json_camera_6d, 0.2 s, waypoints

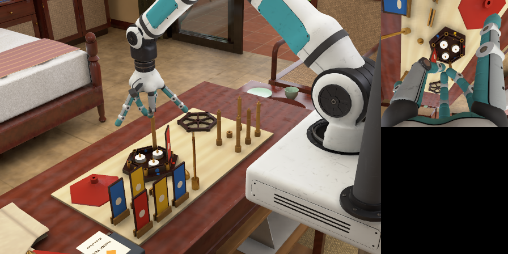R -127 -42 1423, 3 86 52, -33 -48 81, 7, tips 0 -11 142, 103 -33 138, 7 9 143, -8 10 143, -106 -34 136. Base. Camera 875, -4 -87 -49
{"arm": {"position": [-0.127, -0.042, 1.423], "rotation": [-0.944, 0.195, -0.267, -0.329, -0.479, 0.814], "gripper": 0.007, "thumb": [0.000, -0.011, 0.142], "index": [0.103, -0.033, 0.138], "middle": [0.007, 0.009, 0.143], "ring": [-0.008, 0.010, 0.143], "little": [-0.106, -0.034, 0.136]}, "base": [0.000, 0.000, 0.000]}

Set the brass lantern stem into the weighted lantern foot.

{"arm": {"position": [-0.118, -0.045, 1.414], "rotation": [-0.877, 0.272, -0.397, -0.480, -0.433, 0.763], "gripper": 0.020, "thumb": [0.000, -0.018, 0.147], "index": [0.114, -0.037, 0.128], "middle": [0.011, 0.014, 0.147], "ring": [-0.011, 0.015, 0.147], "little": [-0.111, -0.036, 0.130]}, "base": [0.000, 0.000, 0.000]}
